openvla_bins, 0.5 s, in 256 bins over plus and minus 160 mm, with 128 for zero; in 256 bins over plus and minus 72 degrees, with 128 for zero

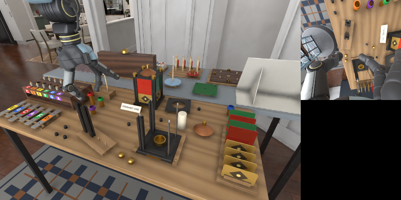R -232 -35 610, 8 82 57, 58 -50 64, 47, tips 0 -36 175, 30 124 157, 0 34 178, -30 122 160. Base. Camera 541, -4 -85 -53

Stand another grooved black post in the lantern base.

103 145 149 128 131 130 81 128 128 128 128 128 128 128 128 128 128 129 127 128 128 128
